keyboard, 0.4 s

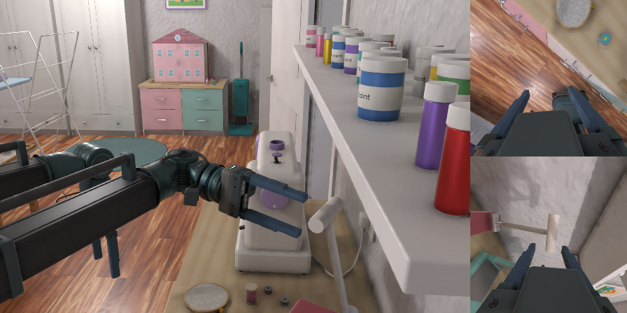R 97 314 602, 84 11 -54, 10 -99 -6, 54. L -284 526 784, 0 100 0, 64 0 -76, 80. Camera 672, 0 34 94, 100 0 0

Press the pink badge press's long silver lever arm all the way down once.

R> d48 f1 s32
